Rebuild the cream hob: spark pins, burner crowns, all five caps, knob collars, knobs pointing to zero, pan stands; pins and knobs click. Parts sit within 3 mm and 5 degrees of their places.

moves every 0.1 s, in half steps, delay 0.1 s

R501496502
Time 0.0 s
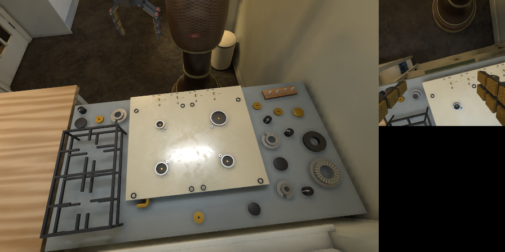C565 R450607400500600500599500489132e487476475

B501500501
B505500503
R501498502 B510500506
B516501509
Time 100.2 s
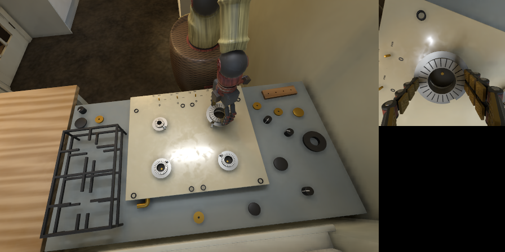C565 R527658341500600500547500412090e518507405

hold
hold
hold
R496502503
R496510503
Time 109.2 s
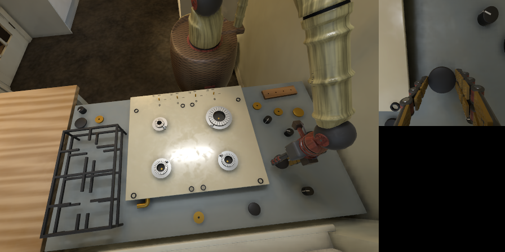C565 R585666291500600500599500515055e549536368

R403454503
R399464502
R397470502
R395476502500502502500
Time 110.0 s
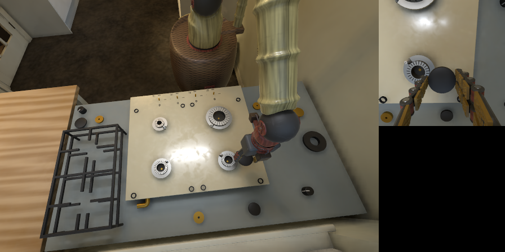C565 R544655291501600500599499513055e528523374

R435508501
R462516503
R486512502
R496504503
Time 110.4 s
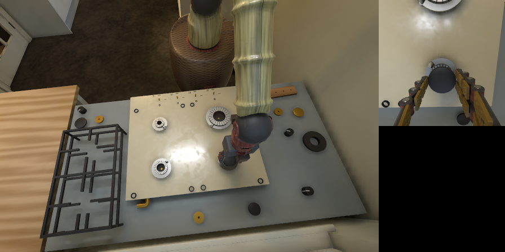C565 R533657291500600500599500513055e522523374

R500496502500500500500
hold
hold
R498502502
R499508504
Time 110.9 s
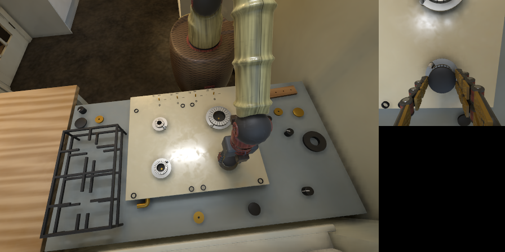C565 R533658291500600500599500513055e522523373

R499508504
R498504502
R498502502
R498502502
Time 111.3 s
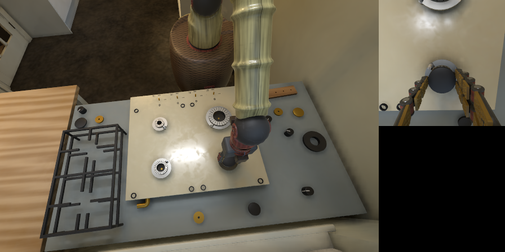C565 R533660291500600500599500513055e522524372

R498504502
R498504502
R498502502
hold
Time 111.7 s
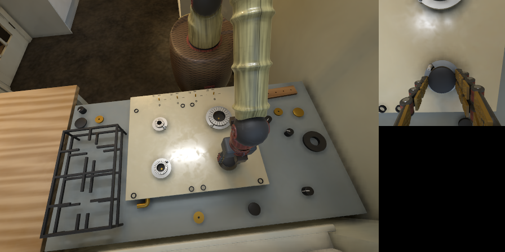C565 R533661292500600500599500513055e522525372

hold
R498498502500500500514
hold
hold
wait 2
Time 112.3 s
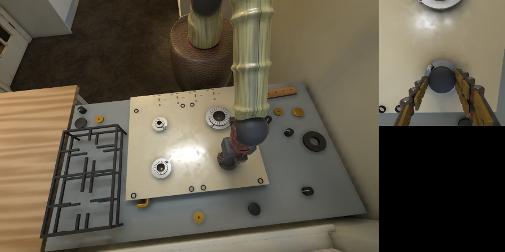C565 R533661292500600500599500513057e522525372

hold
hold
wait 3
R498480500500500500493
R502464498
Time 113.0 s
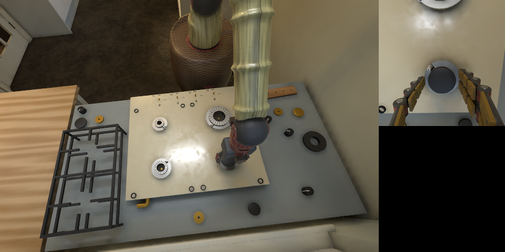C565 R533662292500600500599500513070e522525372

R512452478
R525456455500498500500
R535470425500496500500
R545492411500494500500
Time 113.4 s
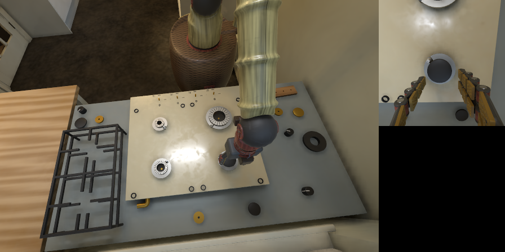C565 R535654287500600500599500513065e523524372

R548510406
R549520408498496498500
R545530411498494498500
R544538415498494498500
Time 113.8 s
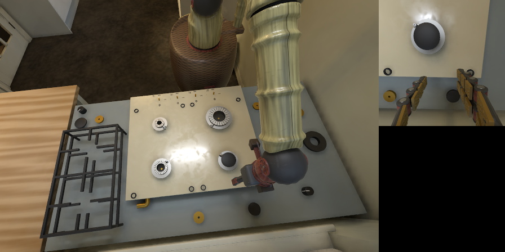C565 R545655268500600501599500516063e528536359

R543540419498494500500
R538536426
R525532449498498498500
R510532478498498498500
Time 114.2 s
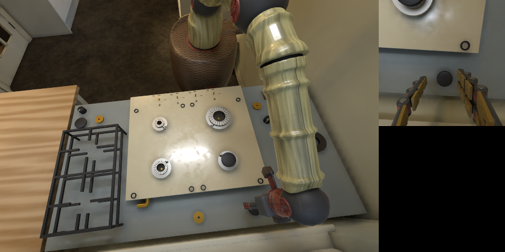C565 R554663251499600501598500520063e534555346

R501518496
hold
hold
hold
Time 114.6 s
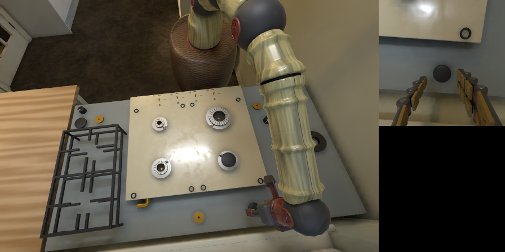C565 R556668247500600500598500521063e535561344

hold
hold
R496508503
R497520505
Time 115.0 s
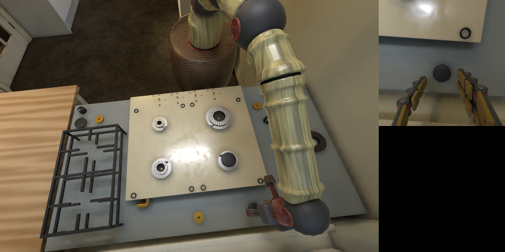C565 R556668247500600500598500521063e535561344

R497534505
R496536503
R497532505
R497522505
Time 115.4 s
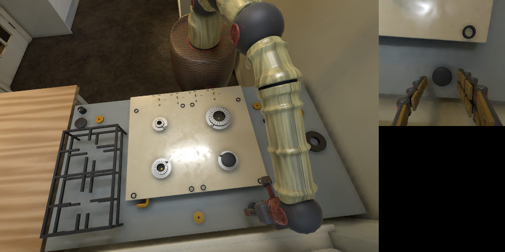C565 R556674247500600500598500521063e535564343

R498508502
hold
hold
R498496502500500500474
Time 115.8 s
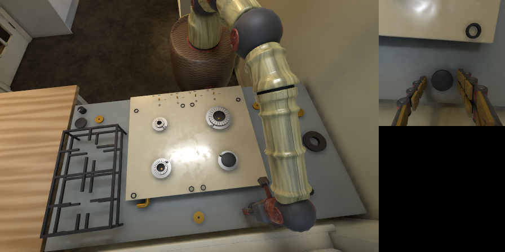C565 R556678247500600500598500521063e535566342

hold
hold
hold
hold
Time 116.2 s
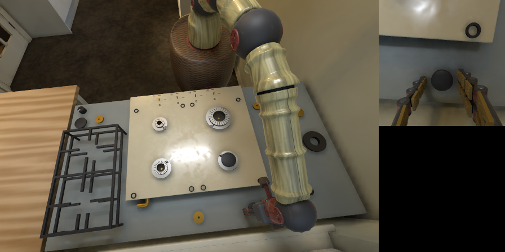C565 R556678247500600500598500521062e535566342

hold
hold
hold
hold
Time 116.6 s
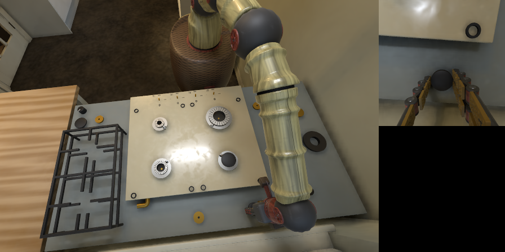C565 R556678247500600500598500521044e535566342

hold
R498496502500500498490
hold
R496496503
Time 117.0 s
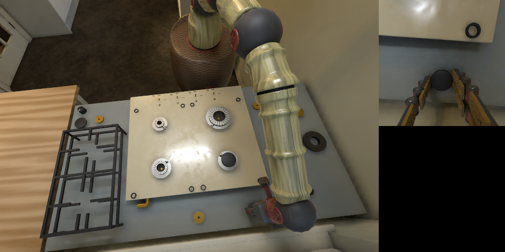C565 R556678247500600500598500521044e535566342

hold
hold
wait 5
R499494504
hold
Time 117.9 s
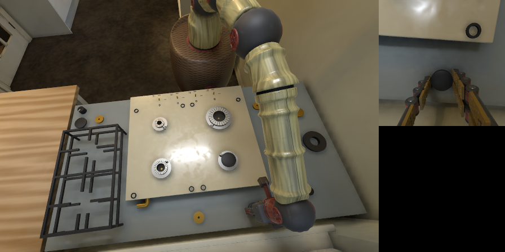C565 R556678247500600500598499521043e535566342

hold
R496496503
R496494503
R496478503
R491456508
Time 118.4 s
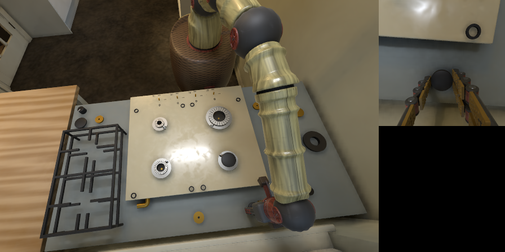C565 R556678248500600500598499521043e535566342

R476432523
R455422543500498500500
R435422558500496500500
R423434569502494502500
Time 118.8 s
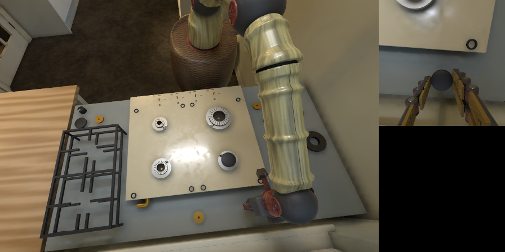C565 R552667251501600499598500521043e532554347

R418450574502492502500
R416460576502492502500
R414466578502492500500
R413470580502492500500
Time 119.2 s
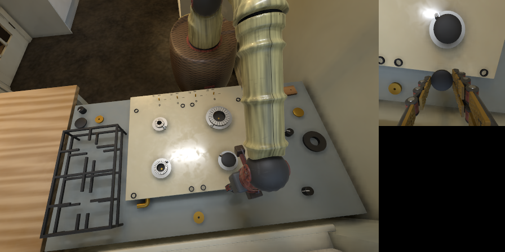C565 R536656266500600499596500526043e524536358

R411480583502492502500
R411490583502492502500
R411496581502492502500
R411498581502492500500
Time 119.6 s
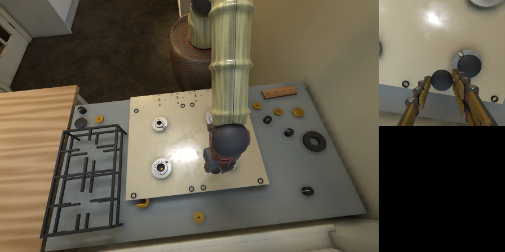C565 R516652284501600499595500532043e515524370

R411496581502492502500
R411498581500492502500
R413496580500492502500
R413498582502492502500
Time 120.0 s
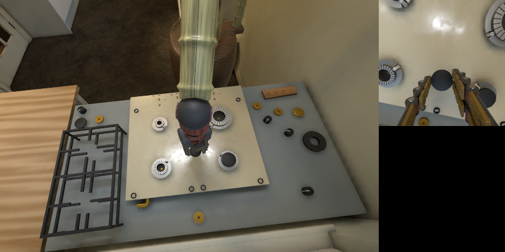C565 R497652300501600499593500538043e507517380

R413496580502492502500
R413498580502492502500
R413498580500492502500
R413500580500494502500
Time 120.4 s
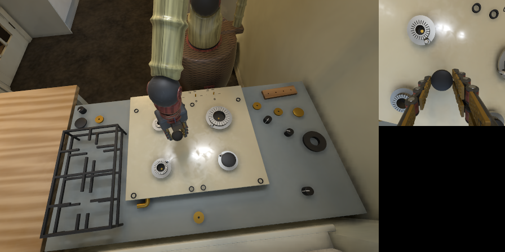C565 R480652317501600500590500543043e500513390

R415504580500494502500
R423508572
R444516553502498502500
R467522532
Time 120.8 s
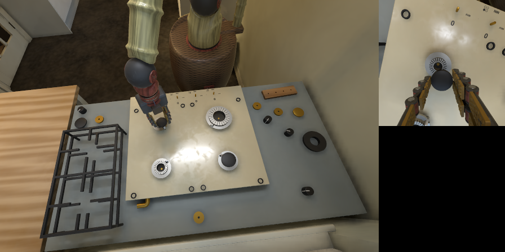C565 R463654332501600499589500546043e493510398

R486518515
hold
hold
R502494502
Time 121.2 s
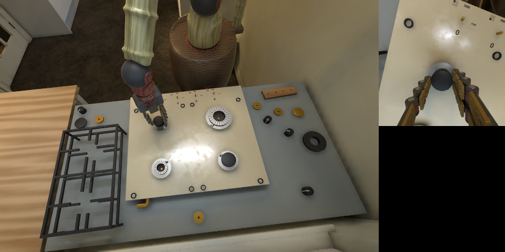C565 R460658334500600500589500546043e490511398

Re503508506
hold
R500500502
R502506502
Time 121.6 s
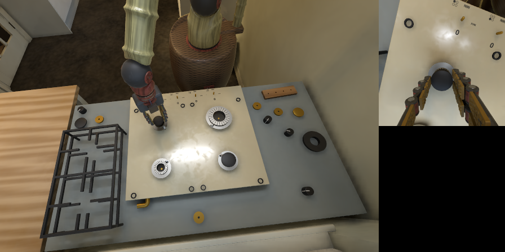C565 R460657334500600500589500546043e491512398

R502510502
R502508502
R500504502
R500500502
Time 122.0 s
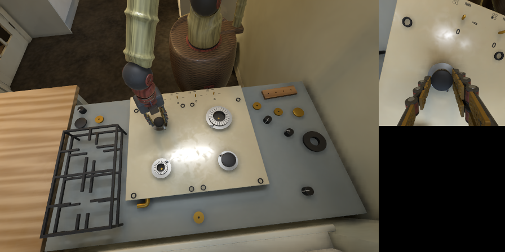C565 R460660334500600500589500546043e490513397

R500502502
R502504502
R503504504
hold
